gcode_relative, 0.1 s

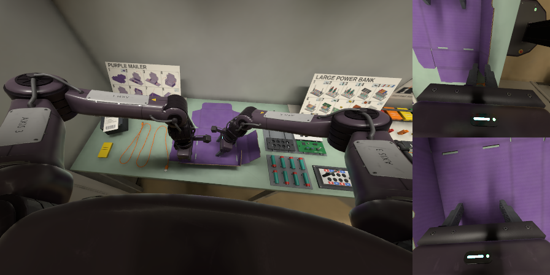R 478 -25 18, 0 34 -94, 100 1 0, 80. L 374 109 116, 1 -4 -100, -100 -1 -1, 15. Base. Head 6 58. Camera 124 7 698, 52 5 -85, 10 -100 0

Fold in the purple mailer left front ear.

T1 G91 G1 X-0.3 Y-5.2 Z-0.8
T2 G91 G1 X-19.8 Y5.2 Z-8.2 A0.1 B0.1 C0.0 S0.1
